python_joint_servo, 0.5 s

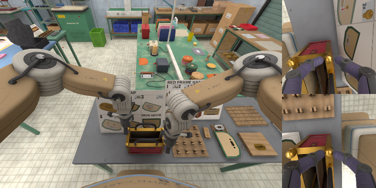R joints 89 8 -117 114 -65 -12 20, 269 -122 164, 0 0 -100, -99 10 0, 16, tips 0 -17 145, 0 16 145. L joints 90 -2 -117 87 -63 1 -7, 352 70 165, 0 0 -100, 100 -10 0, 21, tips 0 19 145, 0 -19 146. Torso joints 662. Base. Head 0 48. Camera 95 0 730, 67 0 -74, 0 -100 0
right.servo_j([1.555, 0.140, -2.048, 1.998, -1.132, -0.213, 0.348])
right.gripper.move(0.016)
right.move_thumb(0.000, -0.017, 0.145)
right.move_index(0.000, 0.016, 0.145)
left.servo_j([1.573, -0.033, -2.048, 1.512, -1.093, 0.020, -0.116])
left.gripper.move(0.021)
left.move_thumb(0.000, 0.019, 0.145)
left.move_index(0.000, -0.019, 0.146)
torso.move(0.662)
base.move(0.000, 0.000, 0.000)
head.move(-0.001, 0.837)

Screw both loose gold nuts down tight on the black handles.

right.servo_j([1.631, 0.101, -2.150, 2.011, -1.015, -0.187, -0.725])
right.gripper.move(0.023)
right.move_thumb(0.000, -0.021, 0.146)
right.move_index(0.000, 0.018, 0.146)
left.servo_j([1.455, 0.009, -1.863, 1.455, -1.267, -0.082, 0.877])
left.gripper.move(0.023)
left.move_thumb(0.000, 0.020, 0.146)
left.move_index(0.000, -0.020, 0.147)
